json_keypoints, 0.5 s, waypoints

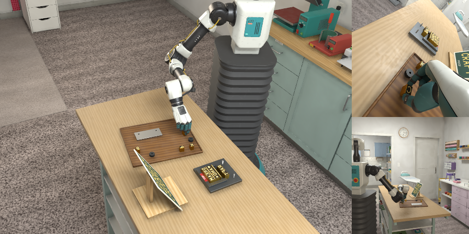R 437 -365 31, 1 0 -100, 90 44 1, 6, tips 15 32 124, 16 63 125, 6 44 66, -9 40 58, -21 40 52. Base. Camera 1837 -528 1204, -79 7 -61, 5 100 4
{"arm": {"points": [436.2, -365.2, 151.4, 425.0, -370.6, 31.4, 448.6, -359.2, 31.5], "thumb": [14.9, 32.2, 123.9], "index": [16.2, 62.7, 125.4], "middle": [6.4, 44.0, 65.6], "ring": [-9.3, 39.8, 58.0], "little": [-21.2, 40.1, 52.5]}, "base": [0.0, 0.0, 0.000]}

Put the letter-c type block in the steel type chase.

{"arm": {"points": [445.6, -368.9, 203.6, 436.7, -371.2, 83.5, 456.1, -366.1, 83.6], "thumb": [18.2, 58.6, 113.3], "index": [20.2, 35.7, 113.4], "middle": [6.4, 45.0, 63.0], "ring": [-10.4, 40.9, 56.8], "little": [-20.9, 40.3, 52.2]}, "base": [0.3, 0.2, 0.000]}
